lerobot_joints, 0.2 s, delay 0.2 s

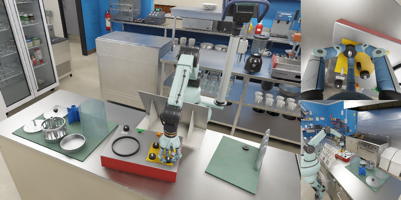R joints -5 40 78 0 57 98, 591 58 105, 0 1 -100, -4 -100 -1, 27, tips 0 -22 146, 17 10 146, -19 11 146. Torso joints 318. Base. Camera 1302 254 852, -80 -33 -50, -40 91 3
{"j1.pos": -5.4, "j2.pos": 40.1, "j3.pos": 78.2, "j4.pos": 0.0, "j5.pos": 57.0, "j6.pos": 97.6, "grip.pos": 19, "thumb_x.pos": 0.0, "thumb_y.pos": -22.3, "thumb_z.pos": 146.1, "index_x.pos": 17.3, "index_y.pos": 9.6, "index_z.pos": 146.3, "middle_x.pos": -19.4, "middle_y.pos": 11.4, "middle_z.pos": 145.7, "t1.pos": 317.6, "forward.pos": 0.0, "left.pos": 0.0, "turn_left.pos": 0.0}

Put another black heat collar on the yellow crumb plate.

{"j1.pos": -5.4, "j2.pos": 40.2, "j3.pos": 78.2, "j4.pos": 0.0, "j5.pos": 56.9, "j6.pos": 97.6, "grip.pos": 24, "thumb_x.pos": 0.0, "thumb_y.pos": -27.1, "thumb_z.pos": 146.5, "index_x.pos": 20.9, "index_y.pos": 12.1, "index_z.pos": 146.6, "middle_x.pos": -22.9, "middle_y.pos": 13.6, "middle_z.pos": 146.0, "t1.pos": 317.6, "forward.pos": -0.2, "left.pos": 0.0, "turn_left.pos": 0.0}
